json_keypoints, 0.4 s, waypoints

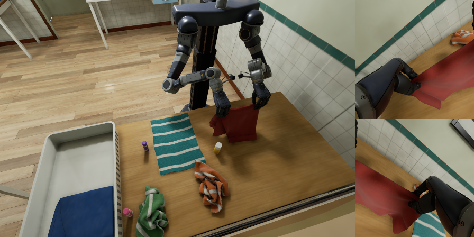R 542 -107 1021, 27 6 -96, 96 5 28, 3, tips 16 32 125, 22 50 125, 8 49 126, -13 47 121, -27 49 109. L 531 97 1021, 28 -4 -96, -96 -5 -27, 3, tips 16 -32 125, 22 -50 126, 7 -50 127, -13 -48 122, -28 -49 109. Base. Camera 1024 -479 1733, -58 12 -80, 22 97 -1
{"right": {"points": [508.7, -114.5, 1136.1, 530.6, -107.4, 1017.8, 552.5, -106.2, 1024.1], "thumb": [16.3, 31.5, 124.6], "index": [22.4, 49.6, 125.5], "middle": [8.3, 49.2, 126.2], "ring": [-12.6, 47.3, 121.3], "little": [-27.3, 49.3, 109.3]}, "left": {"points": [497.5, 102.0, 1136.3, 519.7, 96.8, 1018.0, 541.5, 98.0, 1024.2], "thumb": [16.0, -32.2, 125.0], "index": [22.2, -50.0, 125.6], "middle": [6.8, -49.8, 126.5], "ring": [-12.7, -47.7, 121.8], "little": [-27.7, -49.1, 109.5]}, "base": [0.0, 0.0, 0.000]}

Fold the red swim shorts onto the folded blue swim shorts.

{"right": {"points": [496.4, -114.8, 1191.9, 532.3, -107.3, 1077.2, 550.8, -106.3, 1084.8], "thumb": [18.6, 65.3, 110.4], "index": [18.4, 30.6, 117.1], "middle": [5.3, 38.6, 120.4], "ring": [-12.5, 48.3, 121.1], "little": [-27.1, 50.1, 109.3]}, "left": {"points": [485.3, 101.6, 1192.1, 521.3, 96.9, 1077.3, 540.0, 97.9, 1084.9], "thumb": [18.6, -66.4, 109.9], "index": [19.2, -30.8, 116.4], "middle": [5.0, -38.8, 120.3], "ring": [-12.4, -47.5, 122.0], "little": [-27.1, -49.4, 109.3]}, "base": [0.1, 0.2, -0.001]}
